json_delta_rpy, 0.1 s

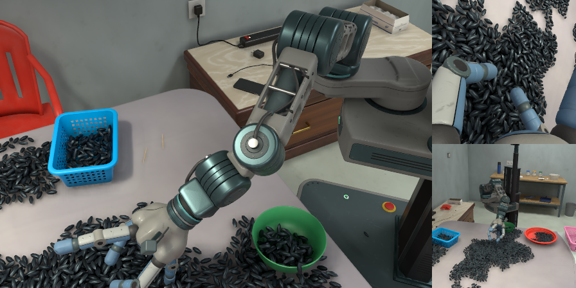R 504 644 806, 61 47 -64, 61 -79 0, 34, tips 0 -26 157, 124 0 138, 0 26 158, -124 0 138. Camera 207 971 1488, 23 -69 -68, -95 -32 0

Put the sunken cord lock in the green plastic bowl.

{"arm": {"position": {"x": -0.7, "y": -2.0, "z": -1.7}}}
